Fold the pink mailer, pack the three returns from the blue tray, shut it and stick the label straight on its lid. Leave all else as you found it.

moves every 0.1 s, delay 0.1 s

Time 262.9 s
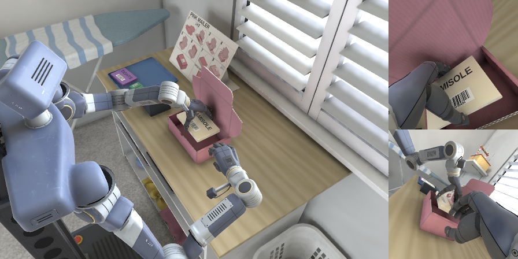C546 R515719427477576560474435572025t515527624i521567625m504567625r488568622l473570609e481727335 L501731479501600501415501448096t515511623i521390622m504390623r487391621l472396602e416714500

L498547501e482524493
L498536500
L499521500t499497501i500506502
L499508500t500499500i500502501m500501500r500501500
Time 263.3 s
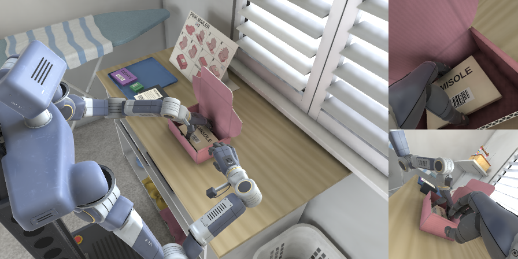C546 R515719427477576560473435572025t515527624i521567625m504567625r488568622l473570609e481727335 L501747479501600501415501448096t515512622i521390622m504390623r487391621l472396602e411722497

L499501500t500501500i500499499m500499499r500499500l500499500
Lt500501500i500497498m500497498r500497499l500498499
Lt500502500i500496498m500496498r500496498l500496497
Lt500502499i500495497m500495497r500495497l500494496
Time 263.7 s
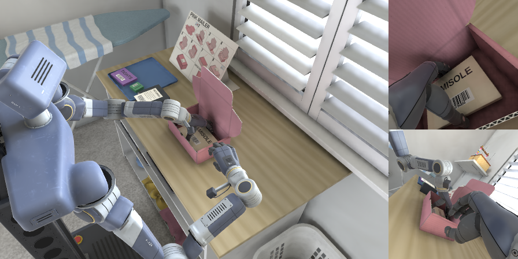C546 R515719427477576560473435572025t515527624i521567625m504567625r488568622l473570609e481727335 L501747479501600501415502448096t514515622i521387620m504388621r487388620l472395602e410722497

Lt500507496m500494497l500496497
Lt500505497i500501500m500494497r500500499l499496497
Lt500502498i500504502m500495497
Lm500500501
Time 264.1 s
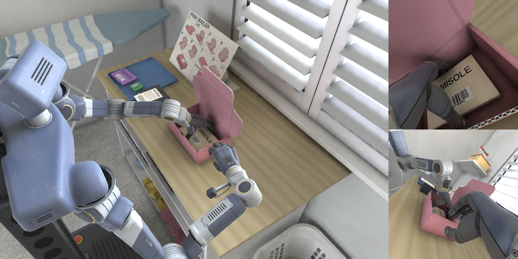C546 R515719427477576560473435572025t515527624i521567625m504567625r488568622l473570609e481727336 L501747479501600501415502448096t515518620i521386619m504384619r487386618l472390598e410722497

Lt501498501i499500500m500499500r500503501l500501501
Lt501494502i499502500m500501500
Lt500489503i500504501m500502500r500499500l501500500
L498500501t500491503r500499500l500499499
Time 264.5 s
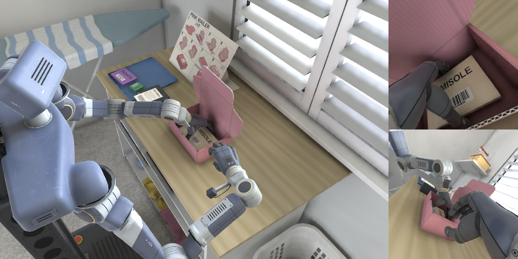C546 R515719427477576560473435572025t515527624i521567625m504567625r488568622l473570609e481727336 L501747479501600501415502448096t515512621i521388620m504385619r487388618l472391599e410722497

Lr500501501l500501500
hold
Li499503501l500501501
hold
hold
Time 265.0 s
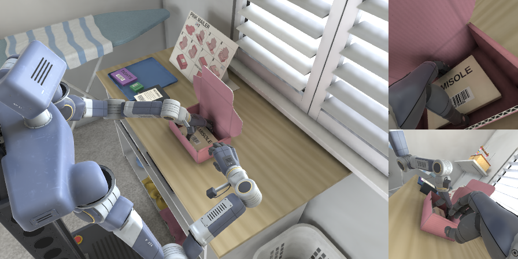C546 R515719427477576560473435572025t515527624i521567625m504567625r488568622l473570609e481727336 L501747479501600501415501448096t515511622i521388620m504385619r487388619l472391599e410722497

L500500501t500498500i500502500
L501500502t500499500i501500500
Lt500501499i500498499m500498499r500498499l500498498
L501499501t500502499i500497499m500497498r500497498
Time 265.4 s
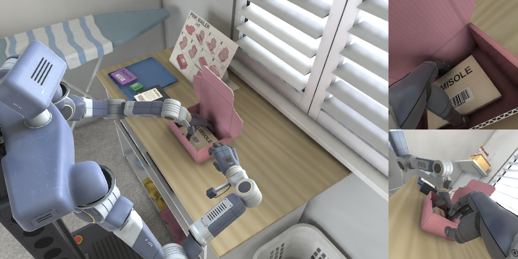C546 R515719427477576560473435572025t515527624i521567625m504567625r488568622l473570609e481727336 L502747479501600501415501448096t515512622i522388619m504385619r487388619l472391599e410722497

Ll500498498
Lt500501500i500500499
Li500502501
hold
L499497500t500502500i500499500m500501502r500504503l500505504
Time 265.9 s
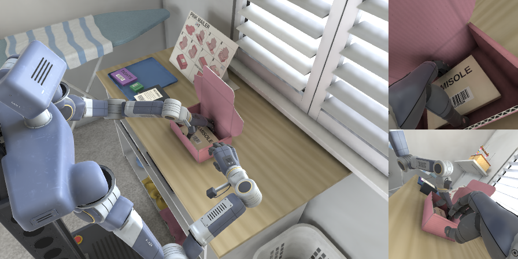C546 R515719427477576560473435572025t515527624i521567625m504567625r488568622l473570609e481727336 L502747480501600501415502448096t516513621i521387619m504383618r487385617l472389597e411722497

L498488500t500501501i500496498m500508507r500505503
L498477500t499500500i500499500m500498500r500501500l499500500
L498463499t500493502i499504502m500499499r500501500l500499499
L497453501t500499500i500502501m500504502r500502501l500501501e514477509
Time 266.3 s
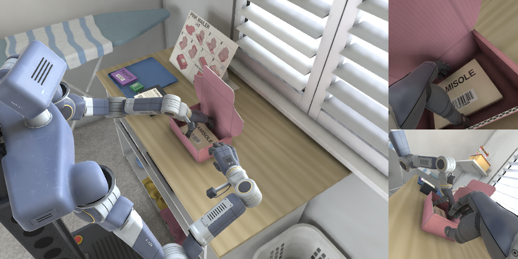C546 R515719427477576560473435572025t515527624i521567625m504567625r488568622l473570609e481727336 L502737480501600501415502448096t515513622i521386619m504384620r487389619l472392599e414718498

L491458512t500501500i500503502m500505503e505479513
L482469524500499499500m500505503e491489514
L474483534i500503502m500503502e477499515
L470492541500499500500i500504502e469504515
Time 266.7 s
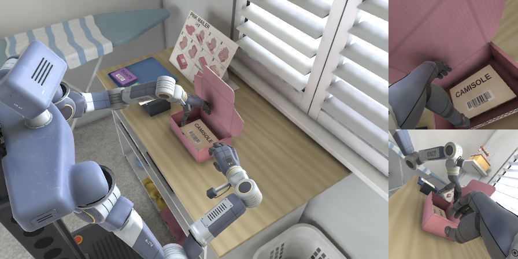C546 R515719427477576560473435572025t515527624i521567625m504567625r488568622l473570609e481727336 L495723489502600501415503447096t515514622i521389621m504390624r487391620l472394601e410713505

L468496544500499500500i500499500m501500500e466507512
L468497543t500495501i500501500m500501500e465507509
L468498543501499500500t500501500i500499500e466506507
L468499542t500497501i500502501m500502501e467505506
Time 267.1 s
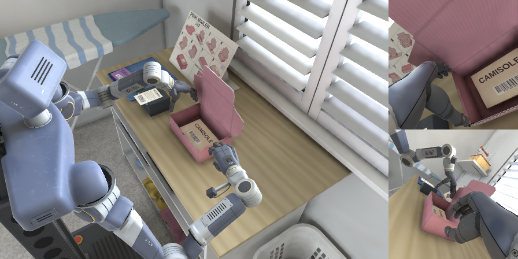C546 R514719427477576560473435572025t515527624i521567625m504567625r488568622l473570609e481727336 L481722509503600502416503446096t515511623i521390622m504392624r487391620l472394601e395716509

L467499542500499500500t500493502i500504502m500503501
L467499542500499500500t500502499i500502501m500499500
L466499541500498500500t500505499m500499500
L465499541500498500500e473501500
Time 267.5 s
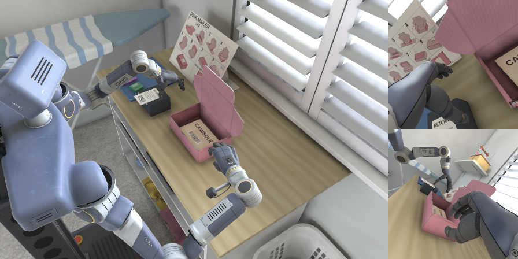C546 R514719427477576560473435572025t515527624i521567625m504567625r488568622l473570609e481727336 L467722528503600502417503445096t515512623i521393623m504392625r487391620l472394601e381718510

L465500540500498500500e474500500
L464500539500498500500e476500499
L462500537500497500500e478500498
L462499537501497500500e479499498
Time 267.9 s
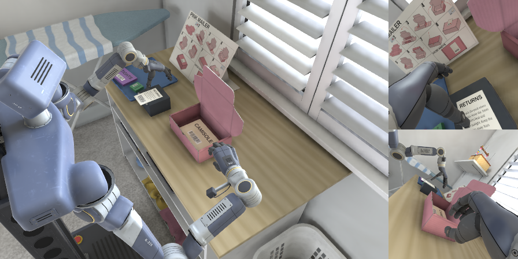C546 R514719427477576560473435572025t515527624i521567625m504567625r488568622l473570609e481727336 L451722546503600502419503442096t515514622i521392623m504392625r487391620l472394601e370719510

L462500536501498500500
L460500535500498500500
L460501535500497500500
L460501535
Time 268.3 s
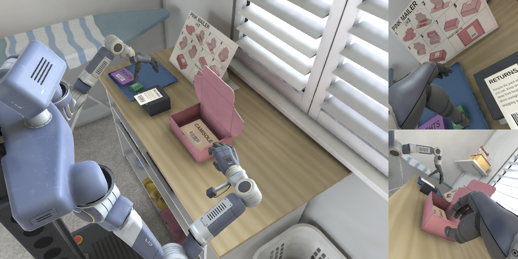C546 R514719427477576560473436572025t515527624i521567625m504567625r488568622l473570609e481727336 L434723563503600502421504439096t515514622i521392623m504392625r487391620l472394601e362718509

L460501534500498501500e485491502
L460501534500497501500e486490502
L461504533501497500500e489492501
L462509531
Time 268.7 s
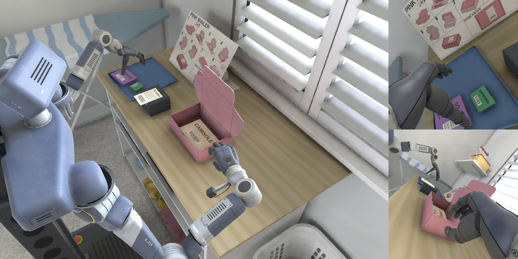C546 R514719427477576560473436572025t515527624i521567625m504567625r488568622l473570609e481727336 L417724579503600502423504436096t515514622i521392623m504392625r487391620l472394601e356714509

L463517529500498500500
L467521525
L480514514
hold
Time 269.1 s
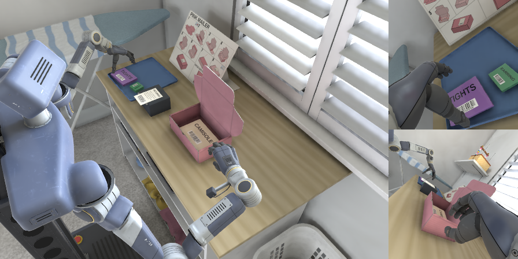C546 R514719427477577560473436572025t515527624i521567625m504567625r488568622l473570609e481727336 L404732589503600502424503435096t515514622i521392623m504392625r487391620l472394601e354713509

L500498499
hold
L500501499
L500516499500500501500
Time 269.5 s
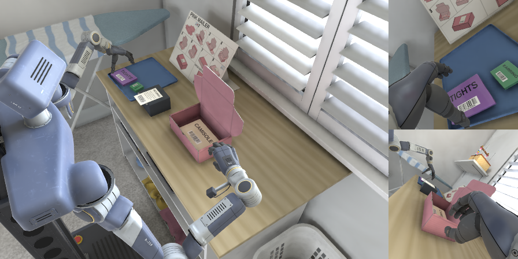C546 R514719427477576560473436572025t515527624i521567625m504567625r488568622l473570609e481727336 L404732590503600502424504435096t515514622i521392623m504392625r487391620l472394601e354714509

L499530499499500501500
L500533499499500501500
L500528499t500497501i500502502m500502501r500502501l500502501
L501515500t500494502i500501500m500502500
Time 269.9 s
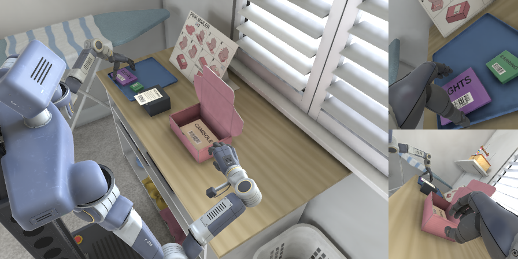C546 R514719427477576560473436572025t515527624i521567625m504567625r488568622l473570609e481727336 L404745590501600501424502435096t515514623i521392623m504393625r487392621l472395602e355719506

L501503500t500496501i500503501m500503500r500503501l500503502
L501501501t500496501m500501500r500503500
L502501502t500491503i500501501m500502501r500505500l500503502e499498502
L503501502t500486504i500502501m500503501e499498502
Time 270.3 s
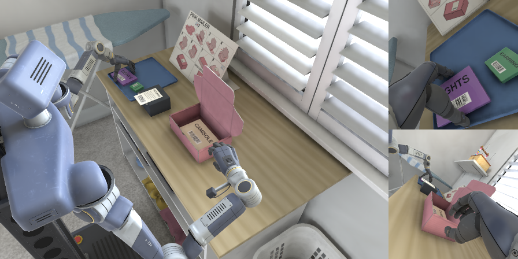C546 R514719427477576560473436572025t515527624i521567625m504567625r488568622l473570609e481727336 L404746590501600501424501434096t515514622i521399626m504395625r487396621l472398603e356718507

L502501501t500489503i500501500m500502500r500503500l500502501
L502501500t500491502i500502500m500502500r500502500
Lt500494501
L500500499
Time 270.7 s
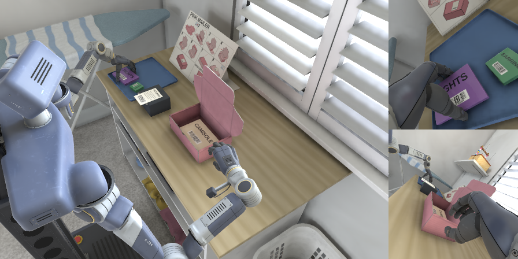C546 R514719427477576560473436572025t515527624i521567625m504567625r488568622l473570609e481727336 L405746591501600501424501434089t515503625i521400626m504398626r488400621l472400605e356718507

L500501500t501492502i500505502m500504500r500504500l500503502
L500501500i500506502
hold
L499497499t500491501
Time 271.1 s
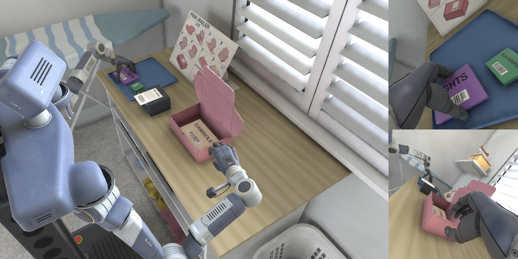C546 R514719427477576560473436572025t515527624i521567625m504567625r488568622l473570609e481727336 L405746591501600501424502435088t515503625i521401626m504401626r488402621l473404607e356718507

L499492499
L499482500
L500472499m500502500r500502501l500499500
L500464498
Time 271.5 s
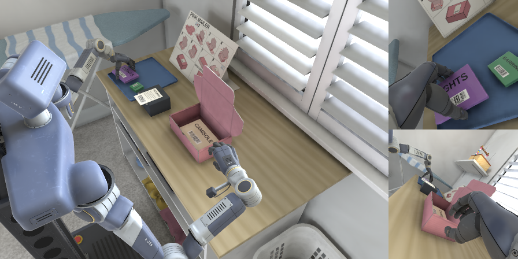C546 R514719427477576560473436572025t515527624i521567625m504567625r488568622l473570609e481727336 L405740591501600501424502434086t515502625i521401626m504401626r487402621l473404607e355715509

L500462499
L500476499
Li500506501r500501500
L499499499
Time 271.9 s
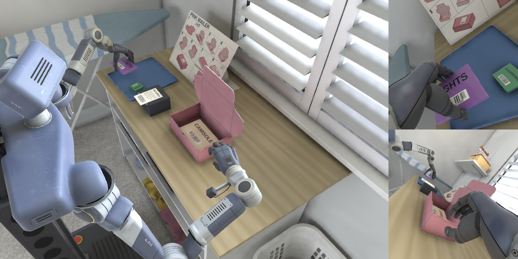C546 R514719427477576560473436572025t515527624i521567625m504567625r488568622l473570609e481727336 L405729591501600501424502435086t515502625i521401626m504401626r487402622l473404606e355711511

hold
hold
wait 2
L500499498
hold
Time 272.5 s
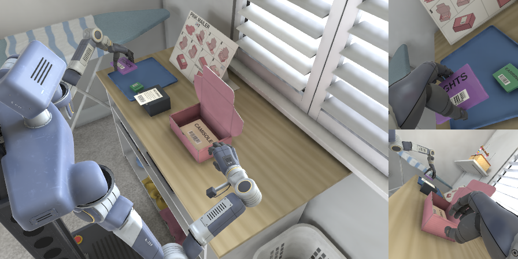C546 R514719427477576560473436572025t515527624i521567625m504567625r488568622l473570609e481727336 L405730591501600501424502435086t515502625i521401626m504401626r487402622l473404606e355711511

hold
hold
L514487485500501500500
L529478470e501502499
L535481463500502500500e503504498
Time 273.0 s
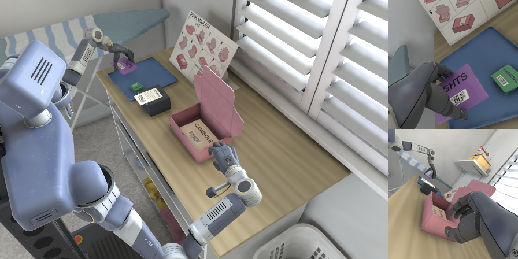C546 R514719427477577560473436572025t515527624i521567625m504567625r488568622l473570609e481727336 L410726586501600501424502435086t515502625i521401626m504401626r487402622l473404606e355712511

L536488462500502500500e507507498
R499500499 L537494463500502500500e510509498
L538498463500503500500e512509498
L538499463500503499500e514507499
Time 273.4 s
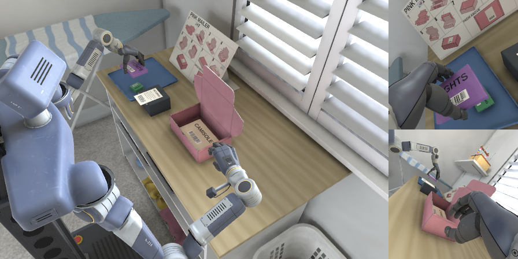C546 R514719427477576560473436572025t515527624i521567625m504567625r488568622l473570609e481727336 L426722570501600502422502437086t515502625i521402626m504401626r487402622l473404606e359716510

L539499463500503499500e516505501
L539499463499502500500e518504502
L538499463499502500500e520502503
L538499463500503500500e520501503
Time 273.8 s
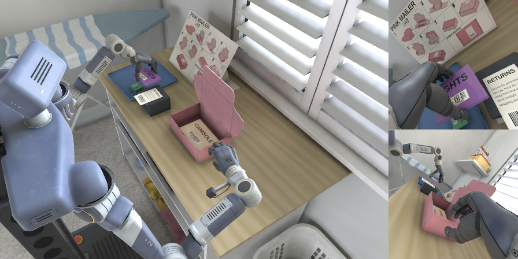C546 R514719427477576560473436572025t515527624i521567625m504567625r488568622l473570609e481727336 L443722553501600501420502440086t515502625i521402626m504401626r487402622l473404606e367718510

L537499463500503500500
L536499462500503499500
L536499461500503499500
L535499460500502500500e526496503
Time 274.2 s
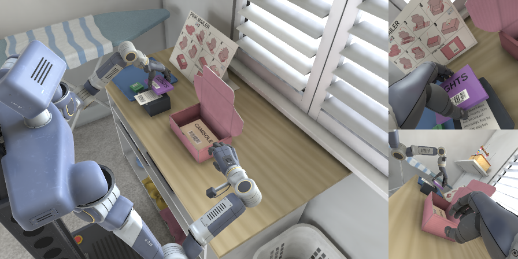C546 R514719427477576560473436572025t515527624i521567625m504567625r488568622l473570609e481727336 L460722536502600501417502444086t515502625i521402626m504401626r487402622l473404606e377718511

L534499459500502500500e527494503
L532499459
L531499458500501500500
L531499457
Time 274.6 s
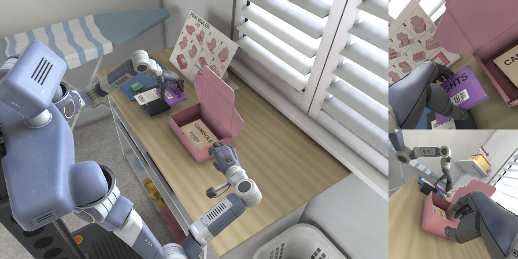C546 R514719427477576560473436572025t515527624i521567625m504567625r488568622l473570609e481727335 L475722518501600501416502446086t515502625i521402626m504401626r487402622l473404606e390716511

L530500456500501500500e533493495
L529500456e533492494
L529500457500501499500e534493491
L530502457e535493488
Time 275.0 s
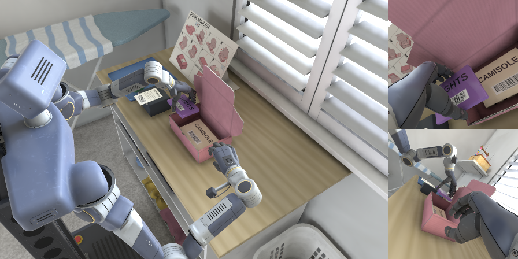C546 R514719427477576560473436572025t515527624i521567625m504567625r488568622l473570609e481727335 L488722498501600501415502447086t515502625i521402626m504401626r487402622l473404606e405713507

L530503459
L527509467500501500500
L522518476500502500500
L512533488
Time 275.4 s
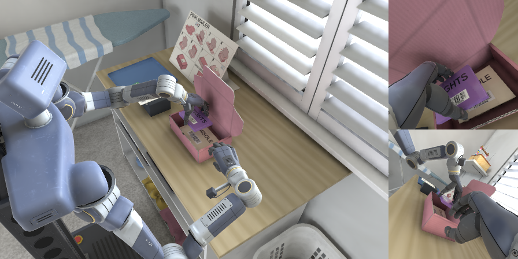C546 R514719427477576560473435572025t515527624i521567625m504567625r488568622l473570609e481727335 L501726482501600501414501448086t515502625i521402626m504401626r487402622l473404606e417712501

L502543497e488520494
L498535501
L498520501t500493501i499503501m500502500
L499508500t500498500i500501500m500501500
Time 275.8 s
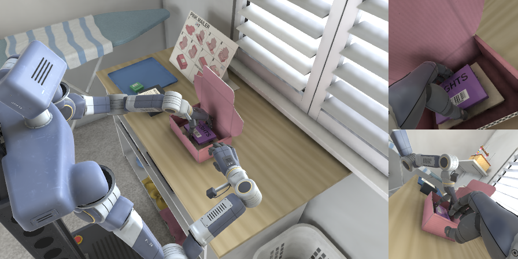C546 R514719427477576560473435572025t515527624i521567625m504567625r488568622l473570609e481727335 L503741480501600501414501449086t515502625i521401626m504401626r487402622l473404606e413719498

L499502500t500501500i500499500m500499500r500499500l500499500
Lt500502500i500498500m500497500r500498500l500498499
Lt500503500i500497499m500496500r500496500l500497499
Lt500503499i500497499m500495500r500495500l500496498
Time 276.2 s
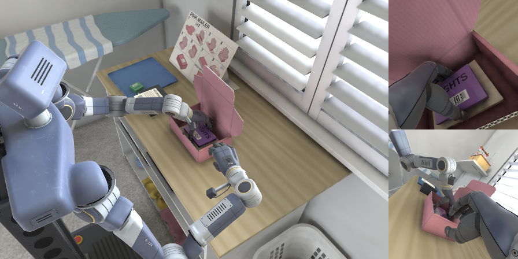C546 R514719427477576560473435572025t515527624i521567625m504567625r488568622l473570609e481727335 L503743480501600501414502449091t515505625i521399626m504399626r487400622l473403606e413719498

Lt500507498i500493497m500494499r500492499l500495497
Li500491496l499494497
Li500495498
Lt500502499
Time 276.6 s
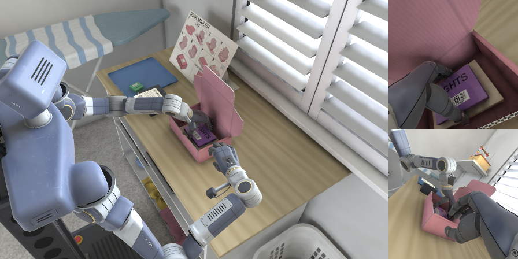C546 R514719427477576560473435572025t515527624i521567625m504567625r488568622l473570609e481727335 L503743480501600501414502449096t515512623i521396625m504393625r487392621l472396602e413719498

Ll500499499
hold
Lt500501500
hold
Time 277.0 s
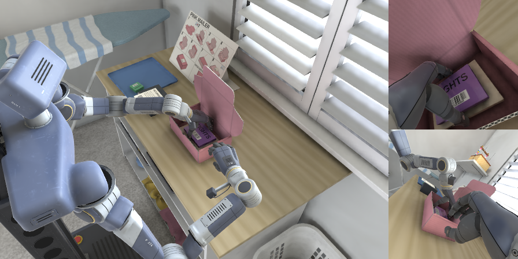C546 R514719427477576560473435572025t515527624i521567625m504567625r488568622l473570609e481727335 L503743480501600501414502449096t515513622i521396625m504393625r487392621l472395601e413719498

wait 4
L499499501
hold
hold
hold
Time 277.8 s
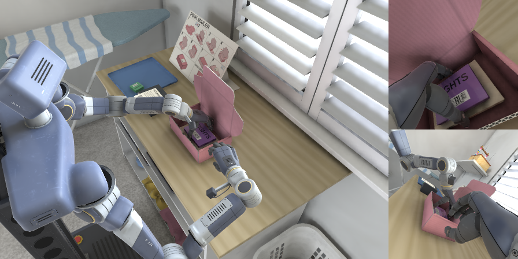C546 R514719427477576560473435572025t515527624i521567625m504567625r488568622l473570609e481727335 L503742480501600501414502449096t515513623i521396625m504393625r487392621l472394601e413719498

L498477500
L496457501t500495502i500504501m500504501r500504501l500502502
L490456507500499500500t500487502i500511501m500511501r500512501l500507505e507480510
L483466516m500511501e496486513
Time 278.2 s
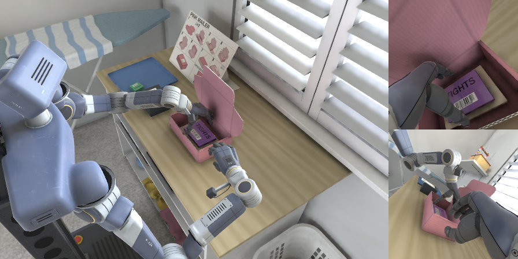C546 R514719427477576560473435572025t515527624i521567625m504567625r488568622l473570609e481727335 L501729482501600501414502448092t515507624i520403627m504398625r487397622l472397603e415713501

L476479528500499499500t500489500i501507499m500512500r500512500l501507504e481496515
L471490538500498499500t500497500i501500499m500504500r500505500l500505502e471503515
L469496542t500497500i500501500m500504500r500504500l500504502
L469498542500499500500t500493500i500503500l500503501
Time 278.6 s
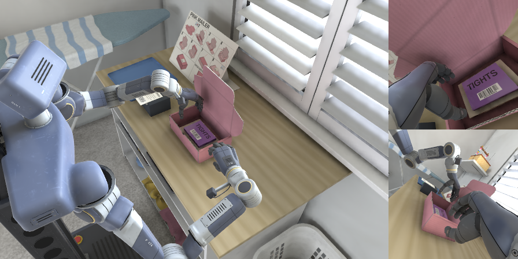C546 R514719427477576560473435572025t515527624i521567625m504567625r488568622l473570609e481727335 L490723497503600501416503446075t515498625i521408626m504408626r487408622l472406607e404714507

L469498541501499500500t500498500i500501500
L469498541t500492500i500503500m500503499e468504507
L469498541500499500500t500503500i500499500m500501500l500501500e468503506
L468499540l500501501e470503503
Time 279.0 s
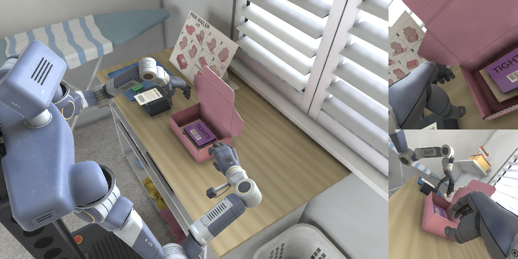C546 R514719427477576560473435572025t515527624i521567625m504567625r488568622l473570609e481727335 L476722516503600502416503445066t515492625i521411626m504411625r487409622l473408608e389716511

L468499539500498500500m500499500l500502501e471504501
L467499539501497500500l500501501e473503500
L464500537501496500500l500499500e474504498
L462500535500496500500e475504497
